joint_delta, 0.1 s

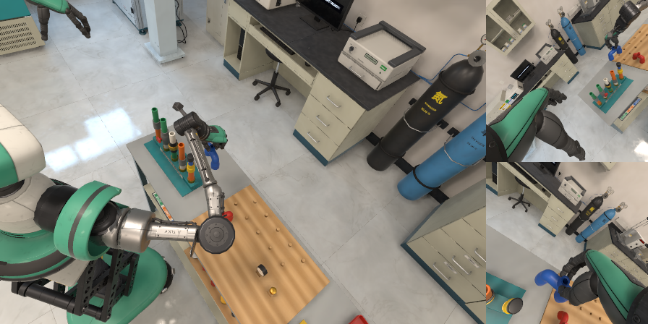R joints 92 84 -72 123 63 -96 73, 432 -380 307, 0 -1 -100, 78 -63 1, 14, tips 14 30 124, 24 59 125, 7 60 125, -10 42 56, -22 41 51. L joints 103 23 -33 72 80 -114 -3, 481 132 565, 0 0 -100, -62 78 0, 96, tips 15 12 123, 21 -106 124, 4 -106 125, -13 -107 122, -28 -104 102. Torso joints 334. Base. Camera -155 -541 1111, 57 4 -82, 27 -95 15

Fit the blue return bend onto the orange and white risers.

R522408516476513461497486t502512497i499493498m500495498r500500500l500500500 L499501500501500500500500
